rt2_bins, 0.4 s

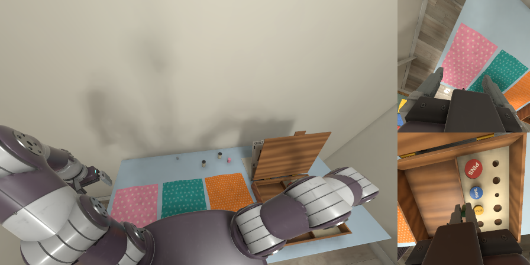R 186 -639 136, 16 3 -99, 1 -100 -2, 13. L 307 405 334, 1 0 -100, 34 -94 0, 94. Base. Camera 20 -12 927, 68 -9 -72, -14 -99 0

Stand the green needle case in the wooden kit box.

0 121 96 125 128 116 128 230 128 128 128 128 128 128 0 128 128 128
